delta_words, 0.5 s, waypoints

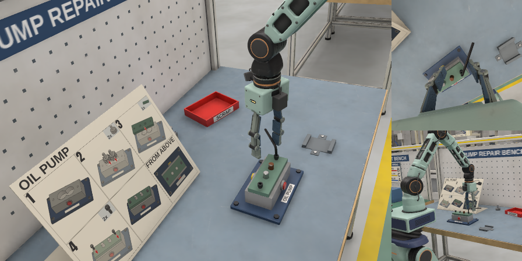R 124 596 763, 0 100 0, 78 0 63, 66. Base. Camera 702, -6 57 82, 99 11 0

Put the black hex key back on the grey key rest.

R left 28 up 1 near 3 tipaway 1 ccw 1 B500500500
